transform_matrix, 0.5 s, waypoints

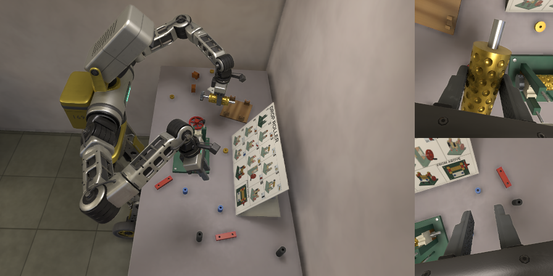R 428 -321 323, 41 -11 -91, -8 -99 9, 29. L 488 132 213, 0 0 -100, -21 -98 0, 42. Base. Camera 393 -799 1166, 4 59 -80, 100 2 6
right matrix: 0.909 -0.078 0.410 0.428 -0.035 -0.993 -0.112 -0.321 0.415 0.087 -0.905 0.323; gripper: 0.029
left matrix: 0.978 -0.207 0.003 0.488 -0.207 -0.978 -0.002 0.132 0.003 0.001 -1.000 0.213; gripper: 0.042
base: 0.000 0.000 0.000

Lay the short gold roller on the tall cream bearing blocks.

right matrix: 0.908 -0.078 0.411 0.427 -0.035 -0.993 -0.111 -0.321 0.417 0.087 -0.905 0.324
left matrix: 0.626 -0.780 0.003 0.446 -0.780 -0.626 0.001 0.048 0.001 -0.003 -1.000 0.231; gripper: 0.032
